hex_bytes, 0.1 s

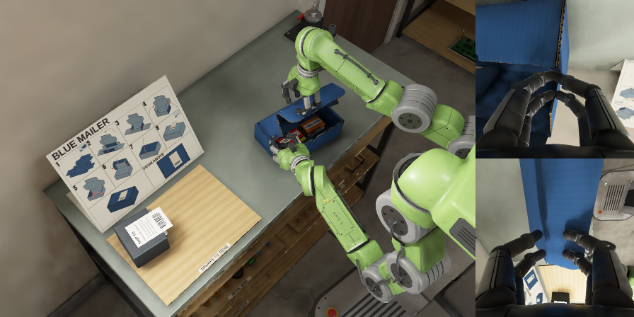R 181 1103 934, -5 100 7, 59 9 -80, 31, tips 18 -26 145, 18 21 143, -18 20 143, -18 -23 144. L 132 1232 884, -30 45 84, -92 9 -38, 0, tips 16 5 145, 18 -4 146, -18 -6 145, -18 8 145. Base. Camera 1338, 0 83 55, 100 0 0

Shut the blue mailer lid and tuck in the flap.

7FE7EE87F8B37FC8019A58008167FC8008008008008008008008147FF800800800800800800FF6800800800800800800800800800800800800800800800
